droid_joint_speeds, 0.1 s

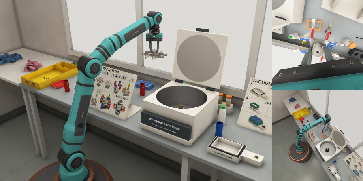R joints 4 15 58 0 106 -44, 775 -46 1174, 0 0 -100, -64 77 0, 35. Base. Camera -565 -1323 1773, 60 67 -44, 73 -68 -3

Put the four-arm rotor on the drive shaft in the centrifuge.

[0.10, -0.17, 0.24, 0.00, -0.07, -0.10, 0.77, 0.000, 0.000, 0.00]
